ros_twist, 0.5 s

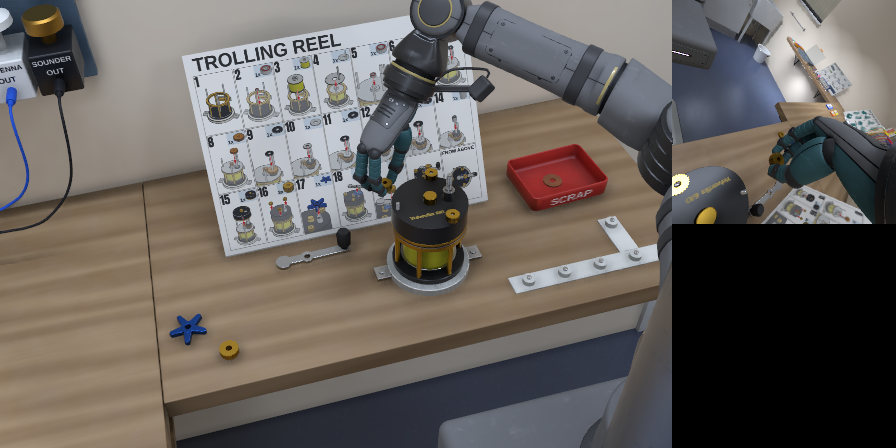R 472 159 1017, 0 1 -100, -47 88 0, 10, tips 12 28 104, 21 52 105, 5 49 105. Base. Camera -220 350 1658, 70 -13 -70, -23 -97 -6

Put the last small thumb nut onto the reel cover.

twist: {linear: {x: 0.019, y: -0.023, z: -0.084}, angular: {x: 0.01, y: 0.01, z: 0.42}}
gripper: {position: 0.000}
thumb: {thumb_x: 0.000, thumb_y: 0.000, thumb_z: 0.000}
index: {index_x: 0.000, index_y: 0.000, index_z: 0.000}
middle: {middle_x: 0.000, middle_y: 0.000, middle_z: 0.000}
cmd_vel: {linear: {x: 0.000, y: 0.000}, angular: {z: 0.000}}
